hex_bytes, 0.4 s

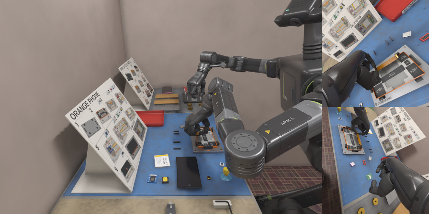R 176 363 1020, -1 100 -1, -74 -1 -68, 14, tips 17 26 106, 17 67 108, 6 43 74, -10 40 66, -22 39 60. L 130 433 744, 12 99 -5, 99 -13 -9, 4, tips 18 -33 106, 18 -60 107, 6 -45 63, -10 -42 56, -22 -42 51. Base. Camera 470, -2 37 93, 100 5 0

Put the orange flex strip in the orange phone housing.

800800800800800800D918008008008008008008008008008008008008008008007BB95D8757577EB777FFF800800800800800800800800800800800800800800800800800800
